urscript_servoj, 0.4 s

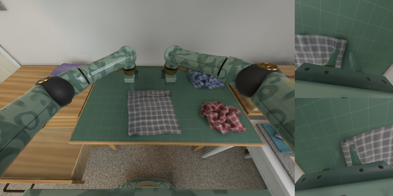R joints 89 15 -93 61 108 -91 -16, 617 -113 859, 8 0 -100, -100 0 -8, 35. L joints 80 11 -75 58 97 -103 -13, 616 88 858, 9 -1 -100, 100 -1 9, 35. Torso joints 294. Base. Head 0 52. Camera 159 0 1323, 62 0 -78, 0 -100 0
servoj([1.5576, 0.2695, -1.6292, 1.0561, 1.8906, -1.5953, -0.2861]) # right
rq_move(174) # right
servoj([1.3954, 0.1917, -1.3027, 1.0200, 1.6915, -1.8045, -0.2260]) # left
rq_move(175) # left
set_torso([0.294])
set_base([0.000, 0.000, 0.0000])
set_head([0.0017, 0.9006])

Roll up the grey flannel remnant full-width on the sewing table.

servoj([1.5440, 0.2371, -1.6303, 1.0228, 1.9167, -1.6149, -0.2770]) # right
rq_move(121) # right
servoj([1.3898, 0.1588, -1.3032, 0.9742, 1.7230, -1.8275, -0.2273]) # left
rq_move(122) # left
set_head([0.0017, 0.9019])
